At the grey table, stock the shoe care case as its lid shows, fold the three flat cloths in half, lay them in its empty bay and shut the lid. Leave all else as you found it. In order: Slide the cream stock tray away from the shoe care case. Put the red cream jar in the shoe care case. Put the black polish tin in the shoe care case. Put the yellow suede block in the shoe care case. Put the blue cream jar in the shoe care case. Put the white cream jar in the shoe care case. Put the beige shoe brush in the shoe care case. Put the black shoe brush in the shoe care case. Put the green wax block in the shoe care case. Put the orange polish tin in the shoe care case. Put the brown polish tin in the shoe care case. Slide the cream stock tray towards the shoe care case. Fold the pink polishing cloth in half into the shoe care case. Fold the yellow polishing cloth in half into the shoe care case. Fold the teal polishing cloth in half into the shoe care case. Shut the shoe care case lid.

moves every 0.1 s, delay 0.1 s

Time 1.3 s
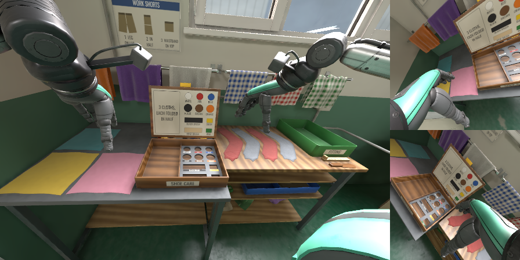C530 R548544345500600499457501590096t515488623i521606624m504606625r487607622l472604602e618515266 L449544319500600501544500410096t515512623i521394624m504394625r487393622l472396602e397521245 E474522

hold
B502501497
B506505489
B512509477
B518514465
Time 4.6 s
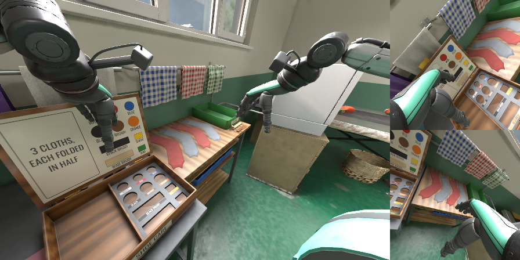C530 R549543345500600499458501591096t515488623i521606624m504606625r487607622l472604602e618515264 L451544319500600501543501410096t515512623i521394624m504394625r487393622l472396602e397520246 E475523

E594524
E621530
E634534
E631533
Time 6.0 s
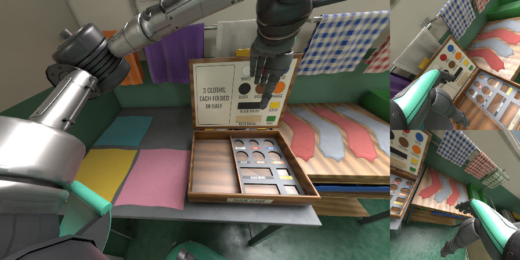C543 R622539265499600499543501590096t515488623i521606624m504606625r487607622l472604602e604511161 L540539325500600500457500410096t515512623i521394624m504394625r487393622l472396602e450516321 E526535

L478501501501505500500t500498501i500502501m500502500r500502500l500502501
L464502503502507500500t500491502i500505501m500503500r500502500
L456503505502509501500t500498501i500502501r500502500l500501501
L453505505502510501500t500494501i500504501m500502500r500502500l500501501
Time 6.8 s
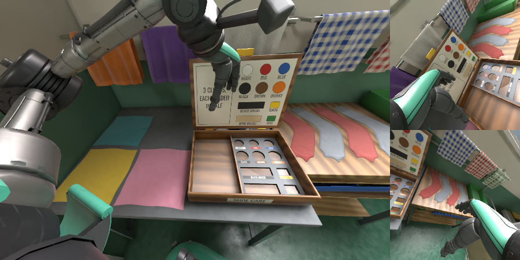C543 R622538265499600499543501590096t515488623i521606624m504606625r487607622l472604602e604511161 L513542328500600507439505421092t515506625i521400626m504398625r488398622l472398604e418524315 E526535

L462511508503510501500t500489502i500506501m500505501r500503500l500502501e454511470
L464512508503510500500t500506498i500497499m500502500l500501501e460511467
L466512509502510500500t500499500i500501500r500503500l500502502
L467512509502511501500t500485500i500507501m500504500
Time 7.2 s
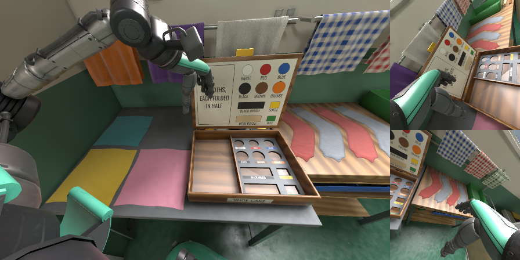C543 R622538265499600499543501590096t515488623i521606624m504606625r487607622l472604602e604511161 L497547332500599511428508431079t515498627i521405627m504402626r488401622l472401605e399529303 E526535

L469513510503511501500t500502499i500501499m500504500r500505500l501500500
L470515513504511501500t500503498i500500499m500505500l500501501
L470517517504512502500t500507498i500498499m500505500r500505500
L470520522504513503500t500501499i500502500m500504500l500503501
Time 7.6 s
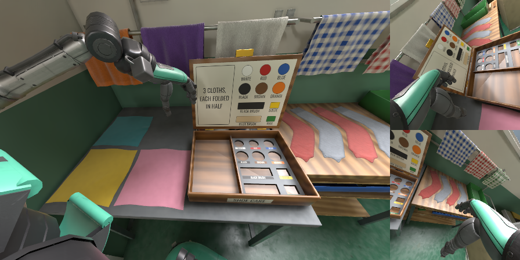C543 R623539265499600499543501590096t515488623i521606624m504606625r487607622l472604602e604511161 L483553336501599515417510444076t515497625i521406626m504406625r488406622l473402606e387532289 E526535

L471522525504513503500t500496500i500503500m500505500r500505500l500504502
L473524529505512503500t500496500m500504500l500506502
L477526531505512502500t500496500i500505500m500505500r500505500l500508502
L481527532504513502500t500496500i500503500m500504500r500504500
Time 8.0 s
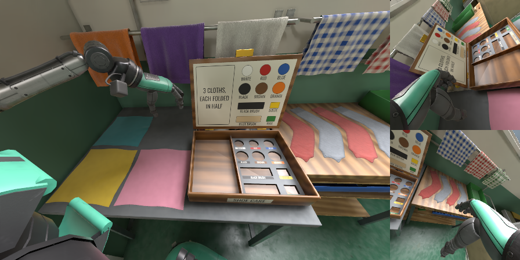C543 R623539265499600499543501590096t515488623i521606624m504606625r487607622l472604602e604511161 L471563347500598521408509461071t515496625i521408626m504411625r488411621l472407608e382533280 E526535

L486526531504513503500t500496500i500505500m500505500r500505500l500505501
L493525530505511503500t500496500m500504500r500504500l500503500
L499525529504509502500t500496500i500505500m500505500r500505500l500505500
L503525529504508502500t500496500l500503500
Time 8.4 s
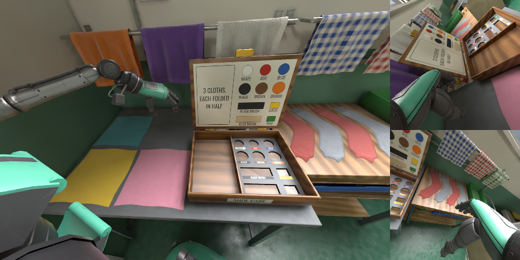C543 R623539265499600499543501590096t515488623i521606624m504606625r487607622l472604602e604511161 L465574360501596526403507479062t515492625i521413626m504417626r488416621l472415609e384534284 E526535

L504526529503506502500t500496500i500506500m500505500r500505500l500504500
L506525530503505502500t500496500i500504500
L509525531503505502500t500496500i500504500m500505500r500504500l500504500
L513525531503506501500t500496500i500505500e522507526
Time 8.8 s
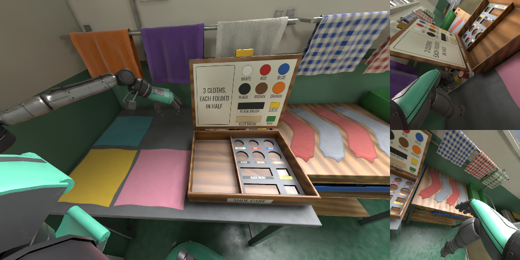C543 R623539265499600499543501590096t515488623i521606624m504606625r487607622l472604602e604511161 L466585373501595530401505489052t515487625i521419626m504422626r488422622l472420609e390537294 E526535

L515525530503505501500t500496500i500506500m500503500r500503500l500503500
L514520525503504501500t500496500
L512516517502503501500t500495499i500504499m500502499
L507507509t501483497i500509498m500505499
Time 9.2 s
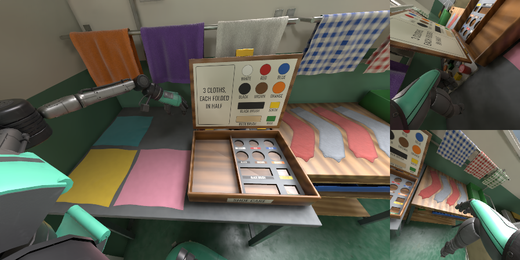C543 R622539265499600499543501590096t515488623i521606624m504606625r487607622l472604602e604511161 L472595386502594533400503497042t515483625i521425626m504426625r488425622l472423609e400540304 E526535

Lt500497500i500502500m500501500
L500499500t500502501i500498501m500499501
Li500495501
L501500500t500503500i500499500m499500500r500502500l500502500
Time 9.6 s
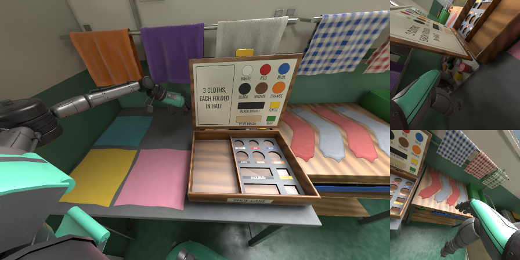C543 R622539265499600499543501590096t515488623i521606624m504606625r487607622l472604602e604511161 L474597388502594534400503498032t515476624i521429625m504428625r488425622l472423609e402541306 E526535

L506501501498500499500m500501500
L511503503496500497500t500497500i500504500m500503500r500502500l500503500
L517506506494500495500t500494499i500503499m500502499r500503500l500503500
L521509508493500493500t501483496i500509498m500504498r500506500l500506500
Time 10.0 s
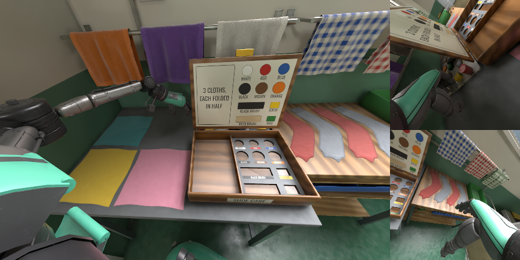C543 R622539265499600499543501590096t515488623i521606624m504606625r487607622l472604602e604511161 L476598389504595531400505498035t515479624i521428625m504428626r488427622l472425609e404542308 E526535

L521512508492501493500t500497500i500504500m500504500r500504500l500504500
L520513506492501493500t500498500i500501500m500501500r500505500l500505500
L519514505493500493500t501489497i500507498m500505499r500504500l500504500
L517516504494499494500t500500501i500502500m500503500r500504500
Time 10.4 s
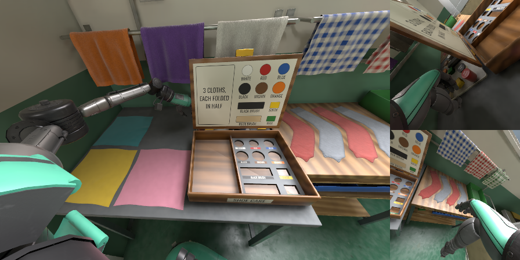C543 R622539265499600499543501590096t515488623i521606624m504606625r487607622l472604602e604511161 L485602391514597520401515498022t515470623i521434625m504432625r488432622l472431609e414547313 E526535

L515518503496500496500t499501502m500503501
L514519502t499506503i500499502m500502501l500501500e516507505
L511516502t500494499i500502500
L507512501t500501500i500500501
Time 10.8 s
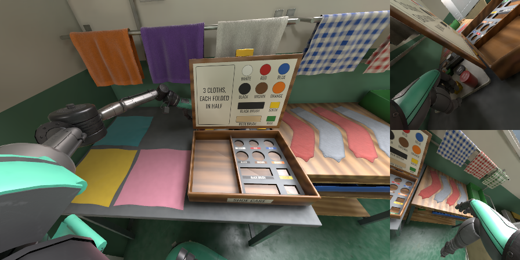C543 R622539265499600499543501590096t515488623i521606624m504606625r487607622l472604602e604511161 L492610393520597514402521496018t515469624i521436625m504435625r488436622l472434609e422551316 E526535

L503507500t500501500i500501500m500501500
hold
hold
hold
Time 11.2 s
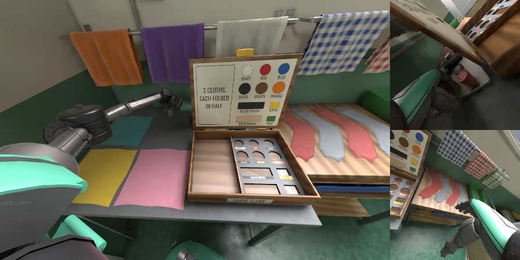C543 R622539265499600499543501590096t515488623i521606624m504606625r487607622l472604602e604511161 L494613393520597514402521496016t515469624i521438625m504437625r488436622l472434609e425553317 E526535

L500500500
hold
L500502500
L499504500
L499505500
L499505500
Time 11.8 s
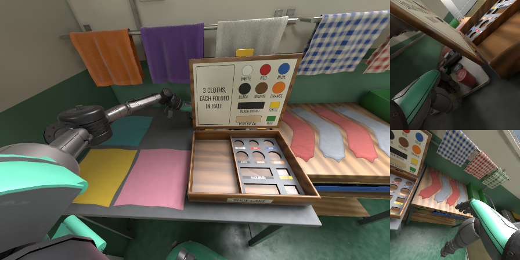C543 R622539265499600499543501590096t515488623i521606624m504606625r487607622l472604602e604511161 L494614393520597514402520496016t515469624i521438625m504437625r488436622l472434609e425553317 E526535

L500506500
L499507500
L500499500
L500499500
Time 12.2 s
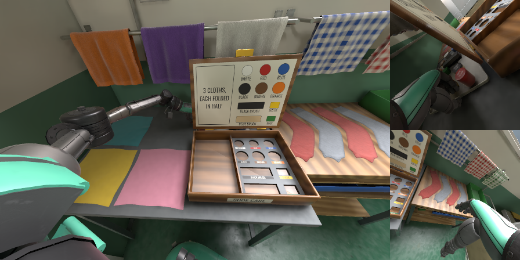C543 R623539265499600499543501590096t515488623i521606624m504606625r487607622l472604602e604511161 L494616394521597515402521496016t515469624i521438625m504437625r488436622l472434609e425554317 E526535

hold
hold
hold
hold
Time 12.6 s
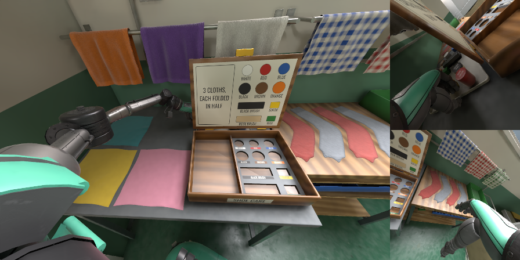C543 R622539265499600499543501590096t515488623i521606624m504606625r487607622l472604602e604511161 L494615393520597514402521496016t515469624i521438625m504437625r488436622l472434609e425554317 E526535

L501500500
L503500499500499500500
L505501499
L504501499
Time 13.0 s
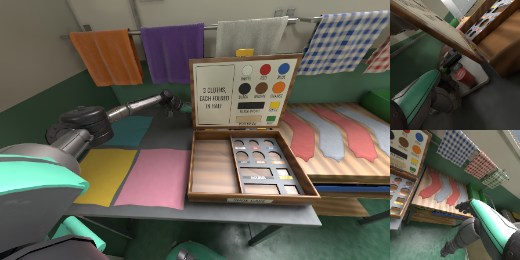C543 R622539265499600499543501590096t515488623i521606624m504606625r487607622l472604602e604511161 L494615393520597514402521496016t515469624i521438625m504437625r488436622l472434609e425554317 E526535

L503502500
L500503500
L498503499m500499501
L501500500
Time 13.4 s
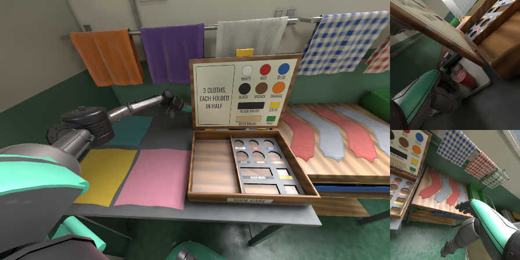C543 R622539265499600499543501590096t515488623i521606624m504606625r487607622l472604602e604511161 L496615393520597515402521496016t515469624i521438625m504438625r488436622l472434609e426554317 E526535

hold
hold
hold
hold
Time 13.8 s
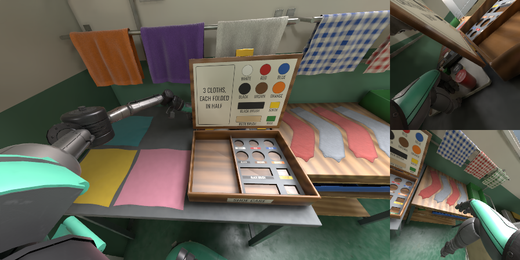C543 R622539265499600499543501590096t515488623i521606624m504606625r487607622l472604602e604511161 L496615393520597515402521496016t515469624i521438625m504437626r488436622l472434609e426554317 E526535

hold
L500501500
L498501500m500501499
L496501500
L495500500
L495500500
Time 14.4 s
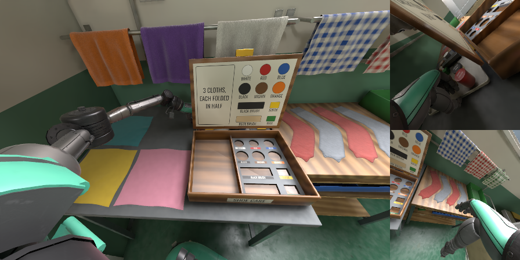C543 R622539265499600499543501590096t515488623i521606624m504606625r487607622l472604602e604511161 L495616393520597514402520496016t515469624i521438625m504438625r488436622l472434609e425554317 E526535

L496500499
L498501500
L499501500
L500502500
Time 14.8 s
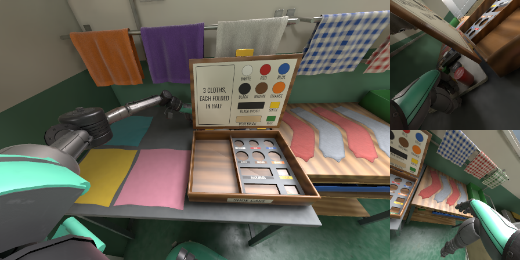C543 R622539265499600499543501590096t515488623i521606624m504606625r487607622l472604602e604511161 L494616393520597514402520496016t515469624i521438625m504438625r488436622l472434609e424554316 E526535

L500502500
L500503500
L500504500
L500505500
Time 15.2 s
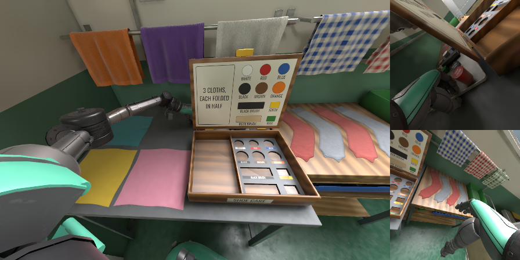C543 R622539265499600499543501590096t515488623i521606624m504606625r487607622l472604602e604511161 L493618393520597514402520495016t515469624i521438625m504438625r488436622l472434609e425555316 E526535

L500500500
hold
hold
hold
